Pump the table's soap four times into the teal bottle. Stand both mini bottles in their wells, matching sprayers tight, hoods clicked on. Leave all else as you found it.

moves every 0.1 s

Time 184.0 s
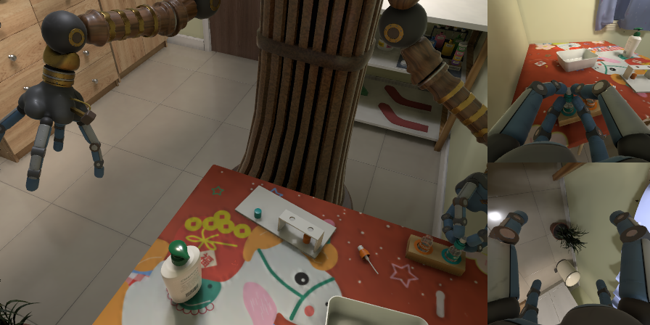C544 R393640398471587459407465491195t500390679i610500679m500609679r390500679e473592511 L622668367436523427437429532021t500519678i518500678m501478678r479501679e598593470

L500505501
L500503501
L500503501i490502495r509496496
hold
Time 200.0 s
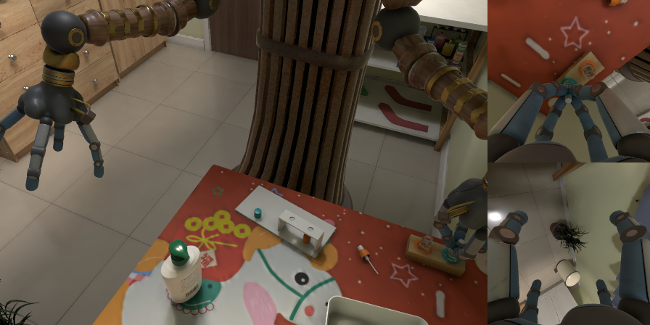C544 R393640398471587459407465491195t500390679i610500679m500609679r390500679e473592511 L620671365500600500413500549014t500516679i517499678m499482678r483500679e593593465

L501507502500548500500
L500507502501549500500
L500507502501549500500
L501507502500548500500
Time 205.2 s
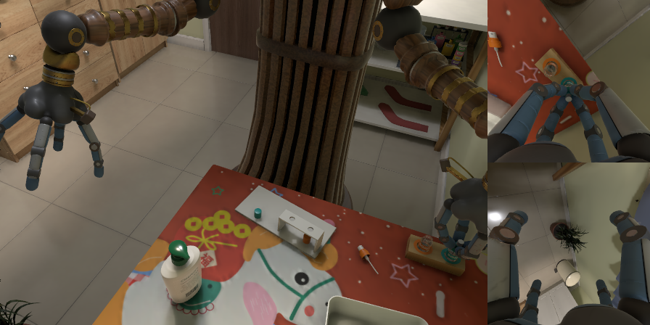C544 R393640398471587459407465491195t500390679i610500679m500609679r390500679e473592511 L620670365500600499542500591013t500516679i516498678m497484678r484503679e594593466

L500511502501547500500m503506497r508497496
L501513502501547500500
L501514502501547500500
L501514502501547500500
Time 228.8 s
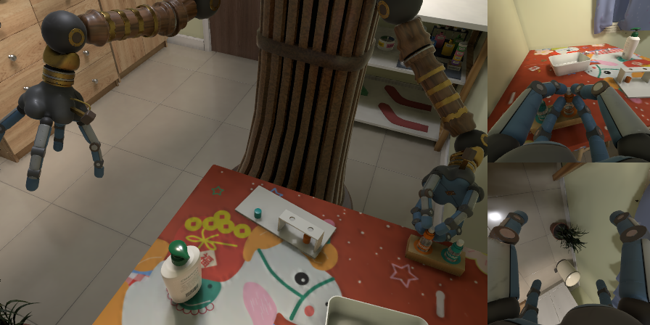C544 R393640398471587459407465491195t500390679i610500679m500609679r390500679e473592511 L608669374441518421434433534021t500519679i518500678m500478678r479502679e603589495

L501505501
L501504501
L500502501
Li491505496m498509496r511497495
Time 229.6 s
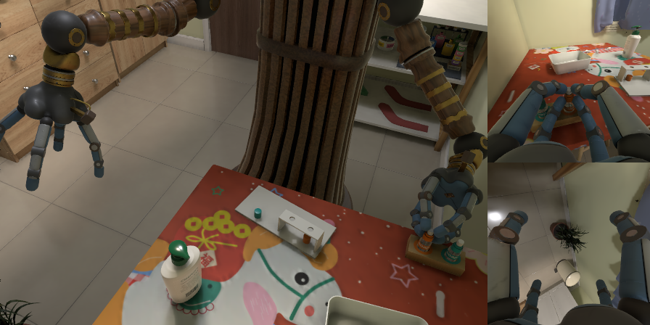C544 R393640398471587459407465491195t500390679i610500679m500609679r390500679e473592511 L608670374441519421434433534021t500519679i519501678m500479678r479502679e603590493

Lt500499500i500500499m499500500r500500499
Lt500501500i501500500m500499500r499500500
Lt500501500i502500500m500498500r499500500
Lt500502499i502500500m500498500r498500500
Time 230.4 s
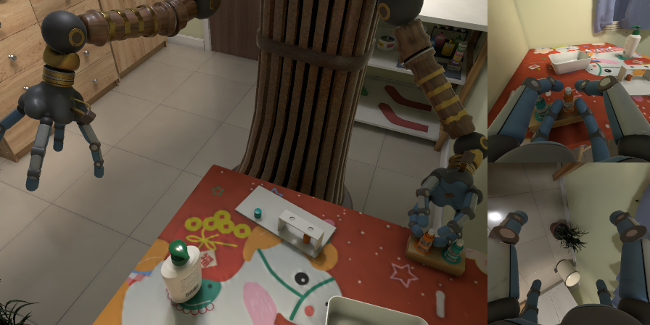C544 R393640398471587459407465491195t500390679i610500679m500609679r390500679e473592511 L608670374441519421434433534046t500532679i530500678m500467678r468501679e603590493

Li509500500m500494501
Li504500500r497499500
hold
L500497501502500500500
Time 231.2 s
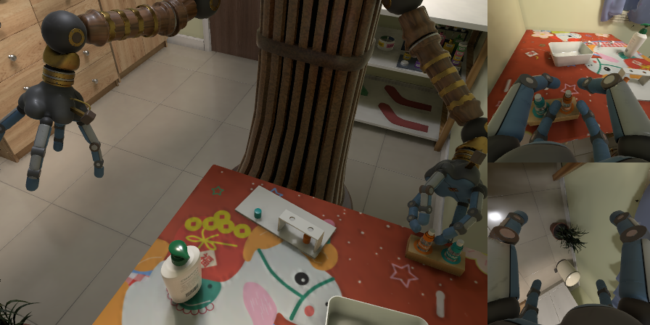C544 R393640398471587459407465491195t500390679i610500679m500609679r390500679e473592511 L608668373444538426433426512054t500536679i536500679m500463679r463500679e607586503

L499495500522493500500e520489520
L499495499521493500500e508494512
L499495499519493500500e499498505
L499496499517493499500e500499502
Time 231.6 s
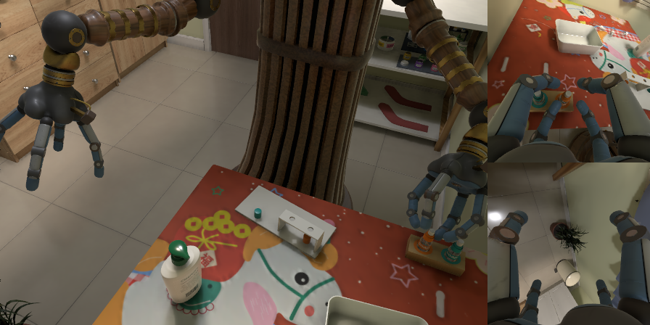C544 R393640398471587459407465491195t500390679i610500679m500609679r390500679e473592511 L608667373452560436433428483054t500536679i536500679m500463679r463500679e612583509

L499496499516493499500
L499496499515493499500
L499496499516491498500
L498496498520489497500
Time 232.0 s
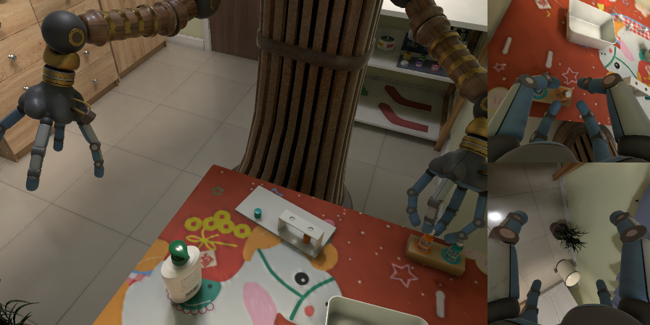C544 R393640398471587459407465491195t500390679i610500679m500609679r390500679e473592511 L607666373461576448435437457054t500536679i536500679m500463679r463500679e612583507

L497496498523487496500
L497496497525484494500
L498496497526482492500
L498495497524482491500
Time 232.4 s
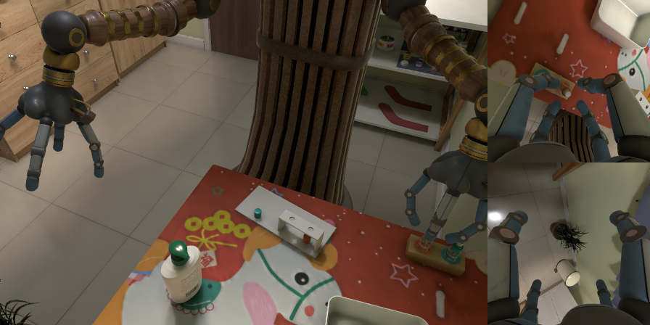C544 R393640398471587459407465491195t500390679i610500679m500609679r390500679e473592511 L607665372479594472446465423053t500536679i536500679m500463679r463500679e606588496

L497496497522482491500t500496500i497500500m500504500r504500500
L497497497519484491500t500495500i496500500m500506500r505500500
L497497498515487492500t500495500i496500500r505500500
L497498499512490493500t500496500i495500500m500504500r505500500
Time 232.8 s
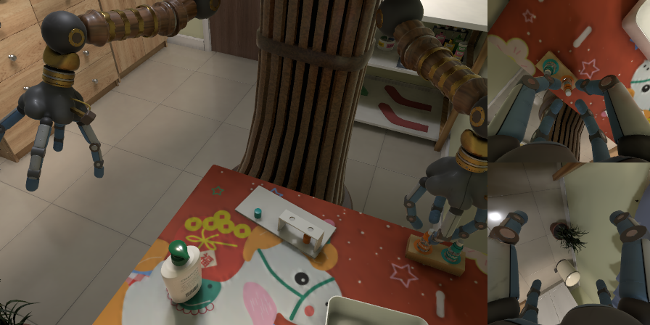C544 R393640398471587459407465491195t500390679i610500679m500609679r390500679e473592511 L607664371496600493463492407043t500531679i533500679m500469679r468500679e600592481

L498499500509493494500t500497499i496500499m500505498r505500498
L499499501505496497500t500494497i492500497m500509496r509500496
L499499501t500499499i499500499m500502499r502500499
Lt500501501i501500501m500498501r498500501
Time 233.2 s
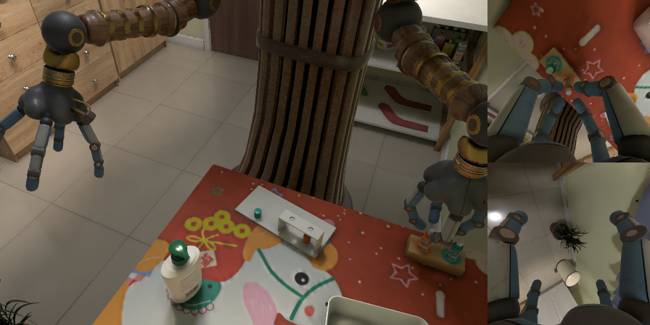C544 R393640398471587459407465491195t500390679i610500679m500609679r390500679e473592511 L606664371500600500468500405034t500527677i528500677m500474677r474500677e597593475

hold
hold
Lr499500501
hold
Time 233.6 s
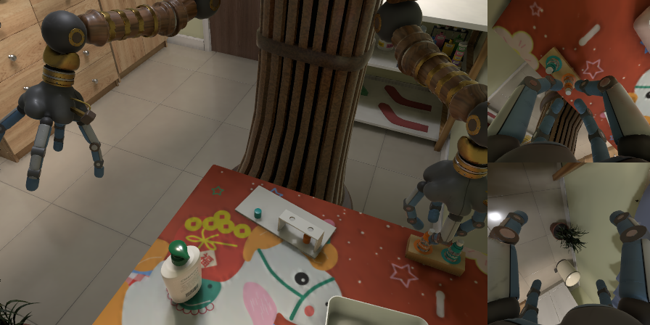C544 R393640398471587459407465491195t500390679i610500679m500609679r390500679e473592511 L606664371500600500468500405039t500530679i530500679m500471678r470500679e597593475

hold
L500502501t500496500i497500500m500502500r503500500
L500504501t500495500i495500500m500504500r505500500
L500505501t500495500r505500500
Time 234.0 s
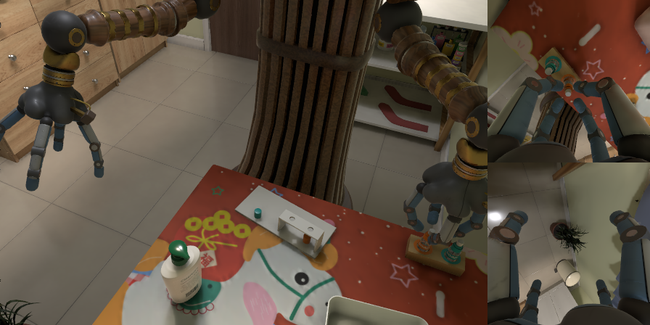C544 R393640398471587459407465491195t500390679i610500679m500609679r390500679e473592511 L606665371500600500468500405033t500526679i527500679m500473679r473500679e597593475

L500505501t500496500i495500500m500504500r505500500
L500505501t500499500i499500500m500501500r502500500
L500504501t500496498i494500497m500505498r506500497
L500504501500500500500t500498500i498500500m500501500r503500500
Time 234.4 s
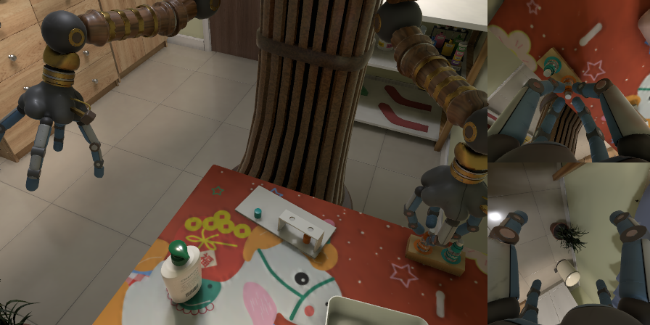C544 R393640398471587459407465491195t500390679i610500679m500609679r390500679e473592511 L606668371500600500468500405025t500522678i522500678m500477678r478500678e597593475

L500504501t500496500i496500500m500504500r504500500
L500504501t500497501m500502501
L500503501t500496500i496500500m500504500r504500500
L500504501t500495500i496500500m500504500r505500500
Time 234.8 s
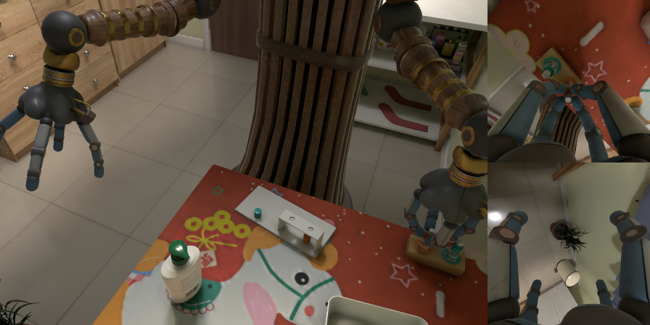C544 R393640398471587459407465491195t500390679i610500679m500609679r390500679e473592511 L606670371500600500468500405019t500518679i520500679m500480679r481500679e597593475

L500505501500503500500t500495500i496500500m500504500
L500505501500520500500t500499499i498500499m500502499r502500499
L500506502500539500500t500495496i491500495m500509495r508500495
L501506502500547500500t500491494i485501491m501515491r515500491
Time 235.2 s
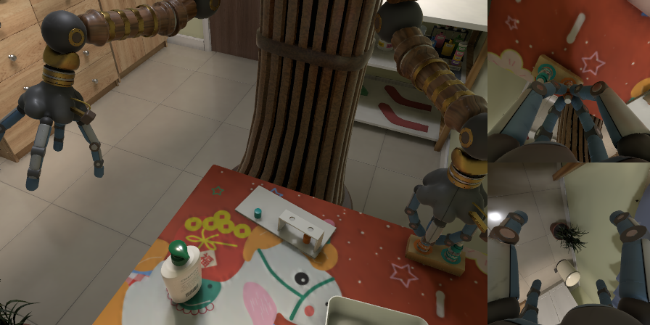C544 R393640398471587459407465491195t500390679i610500679m500609679r390500679e473592511 L606670371500600500441500419016t500516678i519500678m500481678r483500678e598593475

L501505501500548500500t500489493i483501490m501517490r516499490e507500499
L501505501500548500500t500489494i484501491m501516491e508500499
L500505501500549500500e506499499
L501504501500549500500t500490495m502516492r515497492e505499499
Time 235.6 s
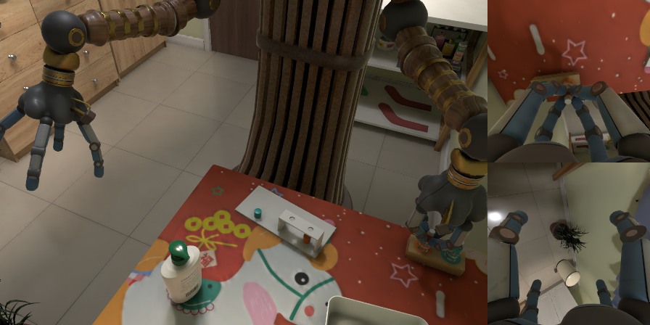C544 R393640398471587459407465491195t500390679i610500679m500609679r390500679e473592511 L606671371500600500401500489015t500516678i518499678m499481677r484501677e600593475

L501504501501548500500e506500499
L501504501501548500500
L500504501500548501500
L500504501500549501500
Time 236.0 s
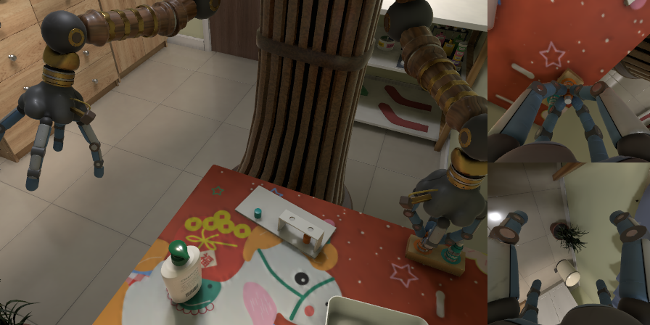C544 R393640398471587459407465491195t500390679i610500679m500609679r390500679e473592511 L606671371500600500419500558015t500516678i518499678m499481678r483501678e603592475

L501504501500550500500
L501504501500550500500
L500504501500551500500e512498498
L500504501500551500500i485502491m503516491r515496491e515497498
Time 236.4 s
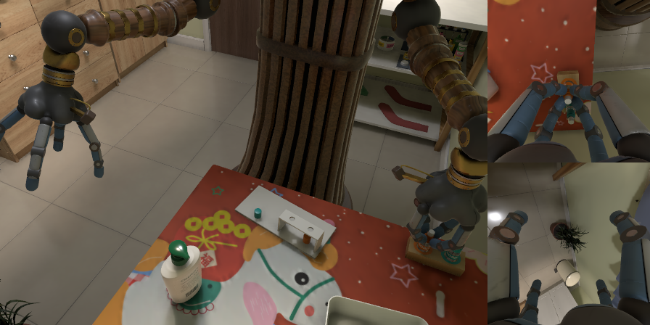C544 R393640398471587459407465491195t500390679i610500679m500609679r390500679e473592511 L606671371500600500483500598015t500516678i518500678m499482678r483501678e608592475

L500504501501551500500e515497498
L500504502501551500500e517496497
L500504501500550501500e520495497
L501504501500550501500
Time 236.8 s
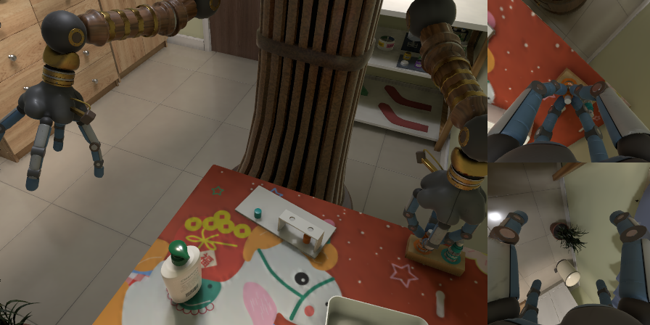C544 R393640398471587459407465491195t500390679i610500679m500609679r390500679e473592511 L606671371500600500556500583015t500516678i518500677m500482677r484500677e616590474

L500503502500551500500
L500503502500551500500
L500504502500551500500e535488490
L500504502500551500500e540485487
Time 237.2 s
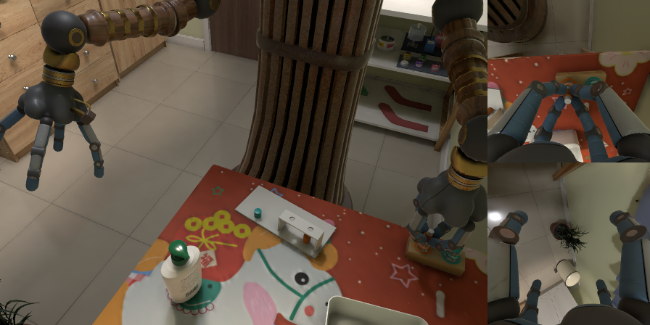C544 R393640398471587459407465491195t500390679i610500679m500609679r390500679e473592511 L606671371501600500598499520015t500516678i518500677m500482677r484500677e629586471

L500503502500551501500
L500503502500551501500
L500503502500550501500t500489494i484502492m502515492r514497493
L500503502500550500500
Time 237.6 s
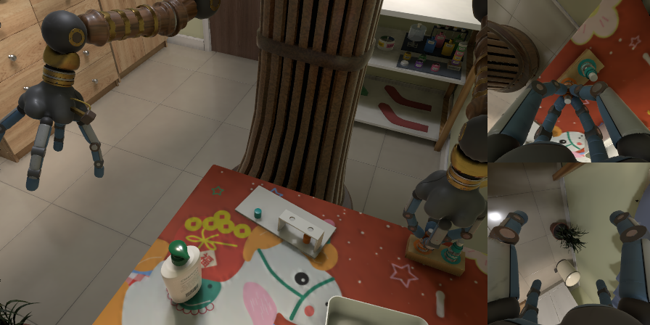C544 R393640398471587459407465491195t500390679i610500679m500609679r390500679e473592511 L606671371500600500584500446015t500516678i518501677m500482677r484500677e647577464

L500503502500551500500
L501503502501540501500
L501503502501519501500
hold
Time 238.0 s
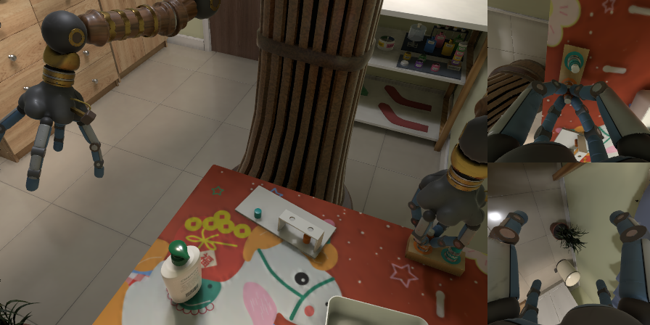C544 R393640398471587459407465491195t500390679i610500679m500609679r390500679e473592511 L606672371500600501552500414015t500516678i519501678m501482677r484500677e658568455

L500503502
hold
L500500502t500494497i491500496m500508497r507498497
L500495502t500499500i499500500m500501500r501500500
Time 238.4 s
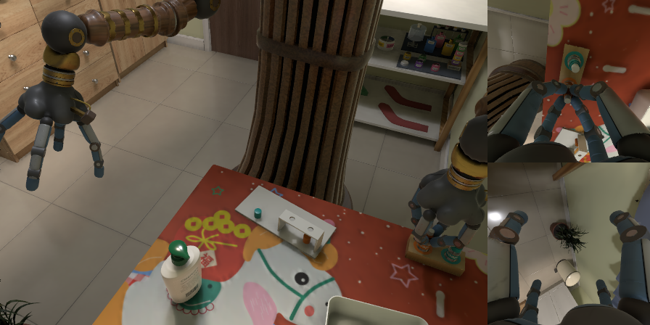C544 R393640398471587459407465491195t500390679i610500679m500609679r390500679e473592511 L606671371500600501552501414016t500517679i519501678m501481678r484500678e659568455

L500492501t500501500i501500500m500499500r499500500
L500492501t500502499i501500499m500499499r498500499
L500494501499489500500t500502499i501500499m500498499r498500499
L500497501499468500500t500503499i502500499m500498499r497500499
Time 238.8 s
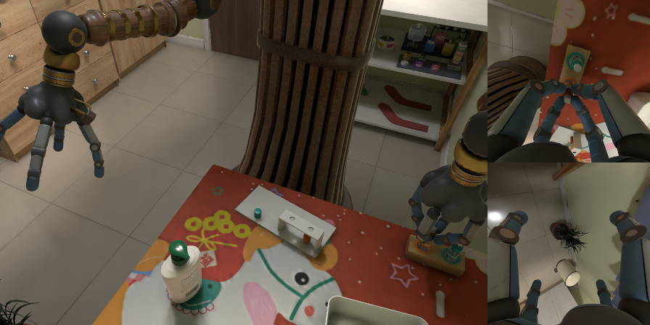C544 R393640398471587459407465491195t500390679i610500679m500609679r390500679e473592511 L607669371500600500563500422021t500519678i521501678m501479677r482500677e658568456

L499498501500454500500t500507500i507500500m500493500r493500500
L499499501500450499500t500507501m499494501r493500501
L499500501500450499500i504499501m499496501r494500502
L500500501500450499500m499499501
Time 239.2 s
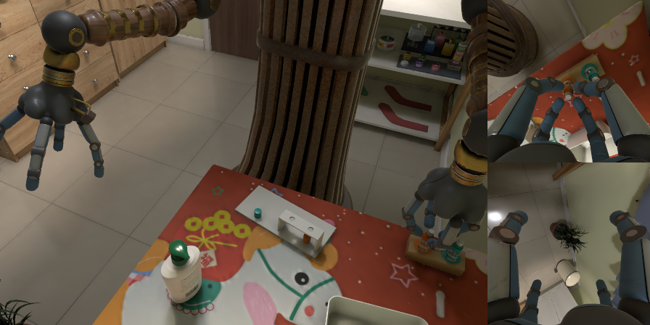C544 R393640398471587459407465491195t500390679i610500679m500609679r390500679e473592511 L606668371500600500599500488033t500526679i527500678m500474678r475500678e643579467

L500499501500450499500
L499499501500450500500
L499500502500451500500r499500500
L500500502501451499500
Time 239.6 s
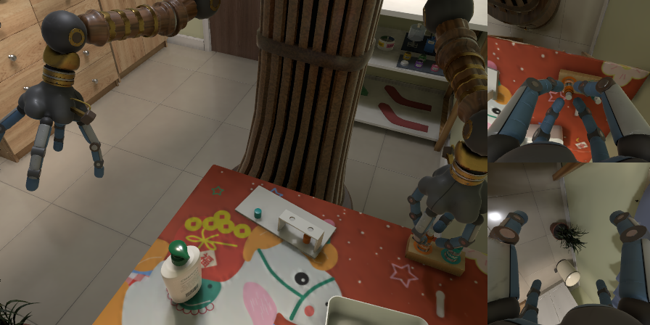C544 R393640398471587459407465491195t500390679i610500679m500609679r390500679e473592511 L606669371499600500580501561033t500527679i527500679m500474678r474500679e625587474

L500499501501450499500
L499499500500450499500
L500499501500451499500
L500499501500451500500e482504499
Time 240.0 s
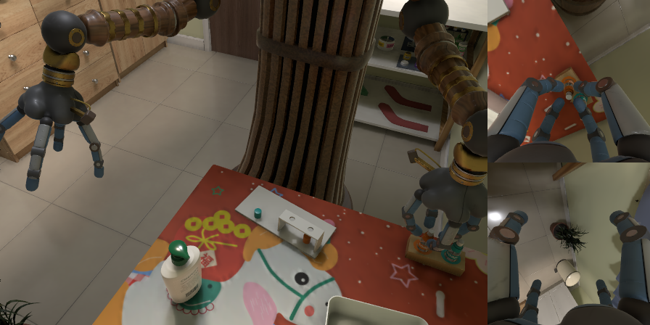C544 R393640398471587459407465491195t500390679i610500679m500609679r390500679e473592511 L606668371500600500515500599033t500527679i527500679m500474678r473500679e612591475

L500499501500450500500
L500500501500450500500
L500500501500450500500
L500499501501450500500
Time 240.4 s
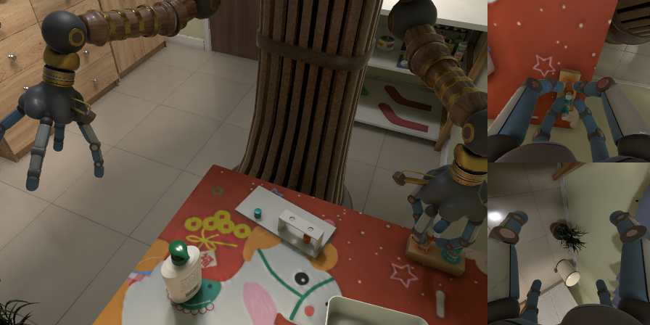C544 R393640398471587459407465491195t500390679i610500679m500609679r390500679e473592511 L606669371500600500441500581033t500527679i527500679m500474678r473500679e606592475

L499499501500451500500
L500499501500452499500
L501499501500453500500
L500499501500453500500e496501498
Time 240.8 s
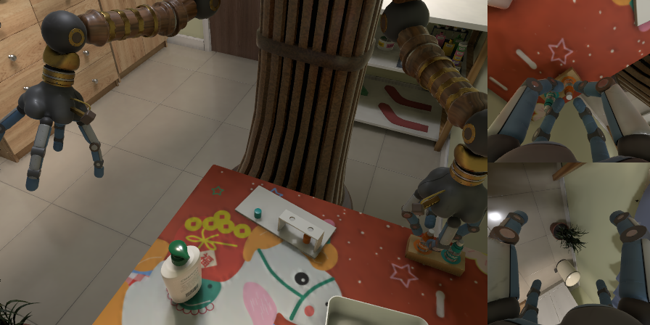C544 R393640398471587459407465491195t500390679i610500679m500609679r390500679e473592511 L607668371500600500402500519033t500527679i527500679m500474678r473500679e601593475

L500500501500453500500
L500500501500453500500
L500499501500452500500t500496500i497500500m500503500r504500500
L500499501500452500500i496500500m500504500
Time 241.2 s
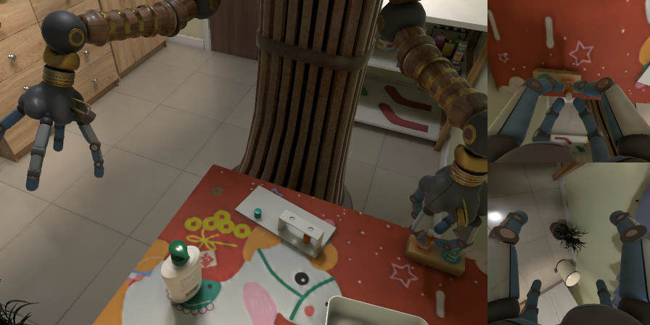C544 R393640398471587459407465491195t500390679i610500679m500609679r390500679e473592511 L606668371500600500414500448031t500525679i526500679m500475679r475500679e599593475

L500499502500453499500t500499500i499500500m500501500r501500500
L500499502500453499500t500495498i494500497m500506497r506500497
L500499501499456500500t500497500i498500500m500502500r503500500
L500501500500473500500t500495500i497500501m500503501r504500501
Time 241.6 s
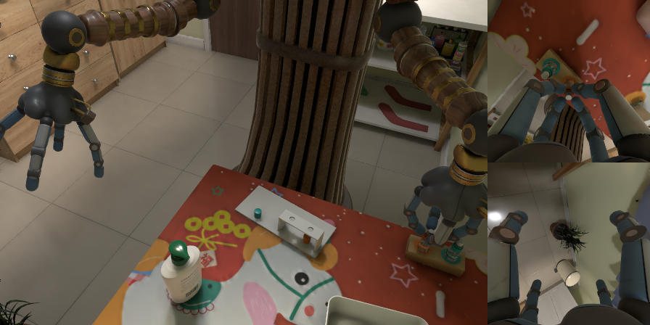C544 R393640398471587459407465491195t500390679i610500679m500609679r390500679e473592511 L606668371500600500465500406022t500520678i522500678m500479678r479500678e597593475

L500503501500491500500t500497501
L500503501t500495500i496500500m500504500r504500500
L500503501t500495500i495500500m500505500r506500500
L500504501t500495500i495500500m500505500r506500500
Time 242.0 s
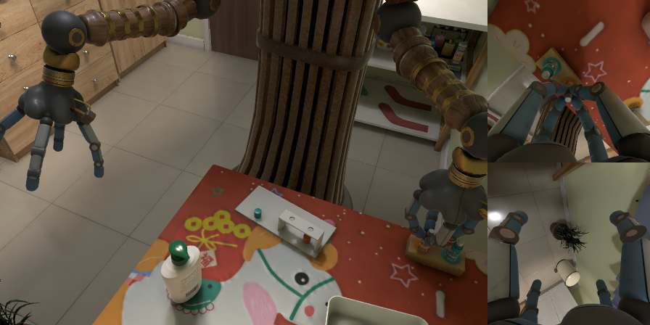C544 R393640398471587459407465491195t500390679i610500679m500609679r390500679e473592511 L606670371500600500468500405016t500517680i519500679m500481679r482500680e597593475

L500505501500504500500t500500499i498500500m500500499r500500499
L501507502500521500500t500494496i494500496m500508495r508500495
L501509502500539500500t500490494i487500492m500514492r514500492
L501507502500546500500t500487493i483500489m501518490r519499489
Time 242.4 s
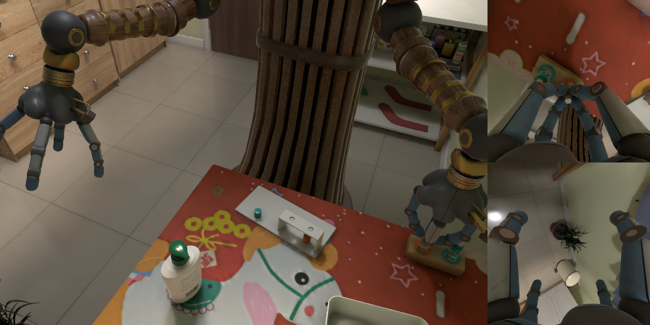C544 R393640398471587459407465491195t500390679i610500679m500609679r390500679e473592511 L606671371500600500434500425015t500516678i517500678m499481678r483500679e597593475

L501506502501548500500i484501491r518499490e507499499
L501507502501549500500
L501506501500549500500
L501506501500548500500
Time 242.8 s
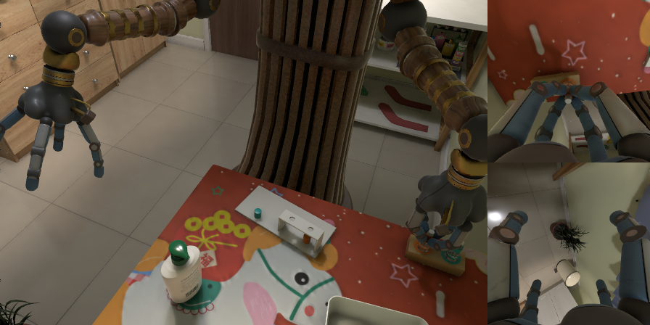C544 R393640398471587459407465491195t500390679i610500679m500609679r390500679e473592511 L606671371500600500401500489014t500515678i517500678m500482678r483500678e600593475

L501506502500548500500
L501506501500549500500
L502506501500549500500
L501506501500549500500e509499499
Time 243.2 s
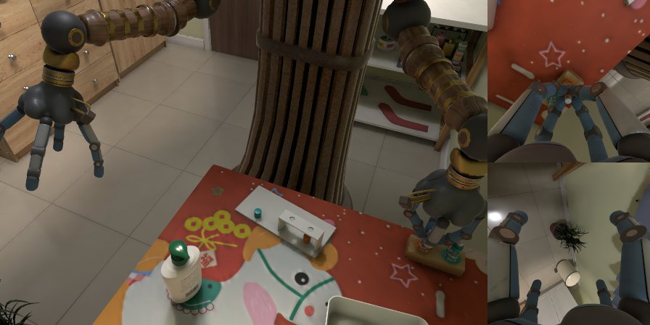C544 R393640398471587459407465491195t500390679i610500679m500609679r390500679e473592511 L606671371500600500414500551014t500515678i517500678m500482678r483500678e602592475

L501506501500550501500e511499499
L501506501500551501500e510499498
L501506501500551500500e510498498
L500506501500551500500e512498498
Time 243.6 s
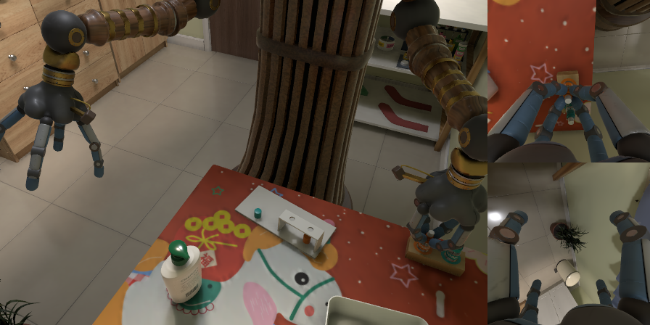C544 R393640398471587459407465491195t500390679i610500679m500609679r390500679e473592511 L606671371500600500482500598014t500515678i517500678m500482678r483500678e607592475

L500506500500551500500e514498498
L500506501500551500500e516497498
L500507501500551501500e518496497
L500509501500551501500e521495496
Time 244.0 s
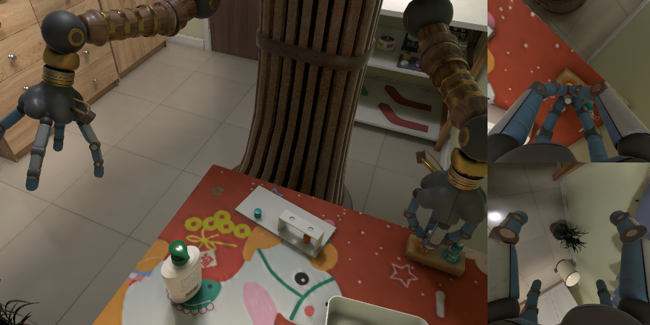C544 R393640398471587459407465491195t500390679i610500679m500609679r390500679e473592511 L606671371500600500556500583014t500515678i517500678m500482678r483500678e614590474

L500510501500551500500e524494495
L500511501500551500500e527492493
L500512501501551501500e531490491
L500513501501551501500
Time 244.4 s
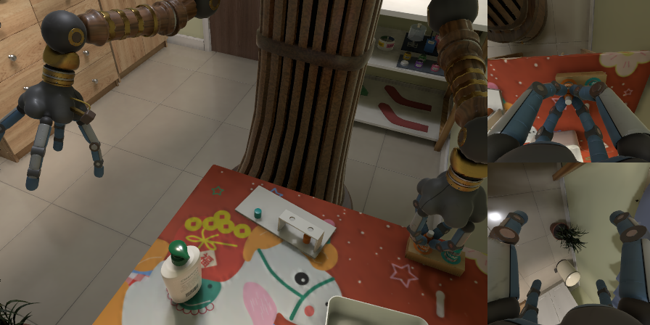C544 R393640398471587459407465491195t500390679i610500679m500609679r390500679e473592511 L606672371501600500598499520014t500516678i516498677m496482678r483502678e627586472

L500513501500551501500
L500513502500551501500
L500512502500551501500
L500511501500551501500
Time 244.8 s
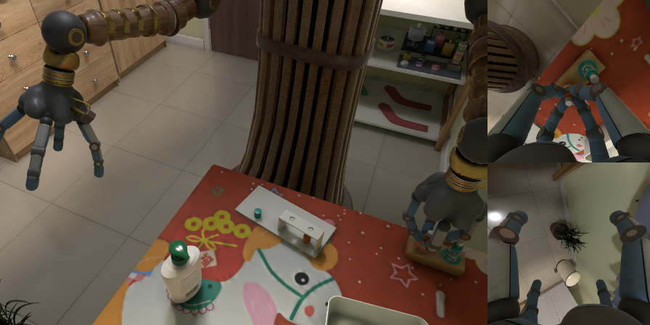C544 R393640398471587459407465491195t500390679i610500679m500609679r390500679e473592511 L606673371501600500585499447013t500516678i515494676m493483677r484507678e644579465

L500511501501551501500
L499511502501539501500
L499511502500519501500
hold
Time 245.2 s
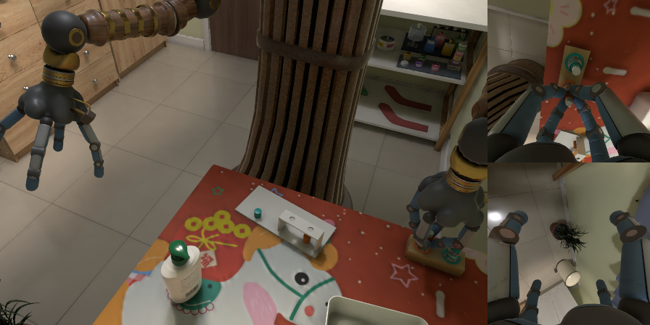C544 R393640398471587459407465491195t500390679i610500679m500609679r390500679e473592511 L607673371500600500553500415013t500516678i515494676m493483677r484507678e656570457

hold
L499503502501493500500
L499496502501486500500t500491495i490504495m504512494r513496493
L499493501500486500500t500496498i496501498m501505498r505499498
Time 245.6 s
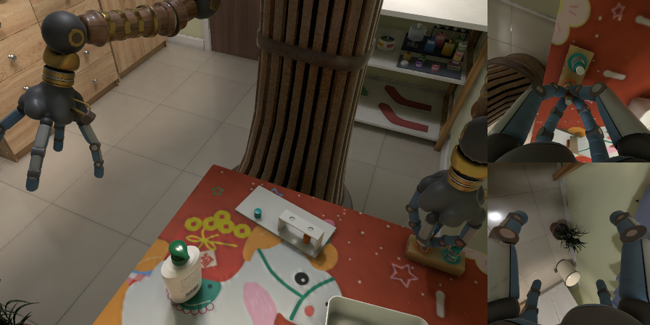C544 R393640398471587459407465491195t500390679i610500679m500609679r390500679e473592511 L606672371500600500564500423014t500516679i516495677m495482678r483505678e654572459

L500491502500490500500t500500499i499498499m498500499r500501499
L500493502500495500500t500501499i500499499m498500499r499501499
Lt500501499i501499499m499499499r499501499
Lt500502499i502500499m500499499r499500499
